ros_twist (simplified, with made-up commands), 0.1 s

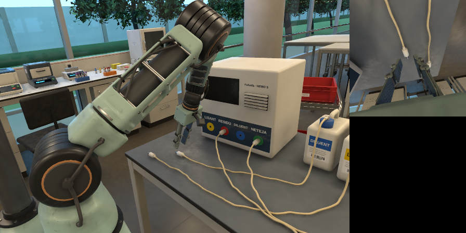R 478 335 77, -9 35 -93, -98 -22 1, 37. Base. Camera 18 -403 532, 48 80 -36, 84 -54 -8

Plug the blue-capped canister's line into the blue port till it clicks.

twist: {linear: {x: 0.008, y: 0.019, z: -0.071}, angular: {x: 0.00, y: 0.00, z: 0.00}}
gripper: {position: 0.037}
cmd_vel: {linear: {x: 0.000, y: 0.000}, angular: {z: 0.00}}
